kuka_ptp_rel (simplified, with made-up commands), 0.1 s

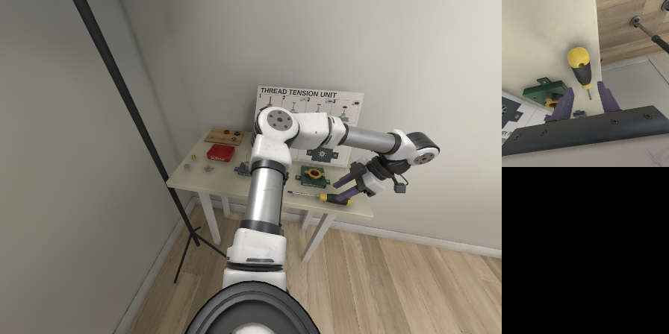R joints 1 111 100 94 75 111 10, 624 -284 56, 10 52 -85, -98 19 0, 44. Torso joints 537. Base. Head 1 42. Camera 253 2 495, 74 1 -67, 2 -100 0

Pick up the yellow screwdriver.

PTP_REL {A1 0.25, A2 -0.59, A3 0.59, A4 0.32, A5 0.73, A6 -0.65, A7 0.11}
